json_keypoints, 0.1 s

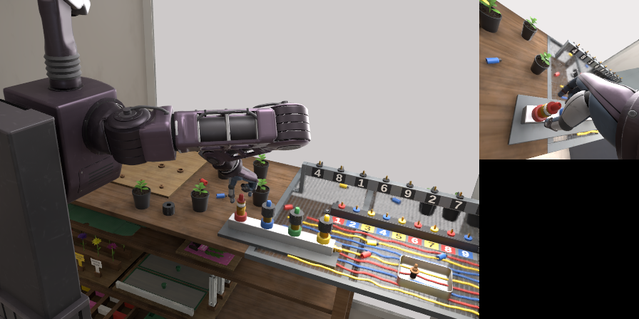R 425 -210 122, 0 0 -100, 94 -34 0, 33, tips 12 9 105, 12 70 105, 5 37 60, -9 34 53, -18 33 47. Base. Camera -481 -747 773, 76 46 -45, 54 -84 5
{"arm": {"points": [425.7, -209.9, 242.5, 400.4, -200.9, 122.6, 450.0, -219.0, 122.4], "thumb": [12.5, 8.5, 104.5], "index": [12.2, 70.5, 105.3], "middle": [5.2, 37.3, 60.2], "ring": [-8.7, 34.3, 52.7], "little": [-18.1, 32.9, 46.8]}, "base": [0.0, 0.0, 0.000]}

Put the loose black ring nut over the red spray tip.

{"arm": {"points": [425.7, -209.9, 242.6, 400.2, -200.7, 122.7, 450.3, -219.1, 122.5], "thumb": [12.6, 7.6, 104.4], "index": [12.2, 71.0, 105.3], "middle": [5.5, 36.3, 62.4], "ring": [-8.7, 34.2, 55.0], "little": [-18.3, 33.0, 48.3]}}
